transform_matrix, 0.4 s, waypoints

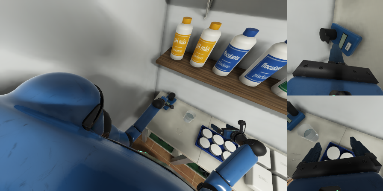R 608 -260 166, 61 37 -70, 55 -83 5, 94. L 615 167 119, 77 -5 -64, -64 4 -77, 0. Camera 91 44 843, 50 36 -79, 58 -81 0
right matrix: 0.565 0.551 0.614 0.608 0.414 -0.833 0.366 -0.260 0.713 0.047 -0.699 0.166; gripper: 0.094
left matrix: -0.063 -0.640 0.766 0.615 -0.998 0.040 -0.049 0.167 0.001 -0.768 -0.641 0.119; gripper: 0.000

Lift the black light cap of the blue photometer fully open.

left matrix: -0.077 -0.627 0.775 0.651 -0.997 0.045 -0.062 0.165 0.004 -0.778 -0.628 0.081
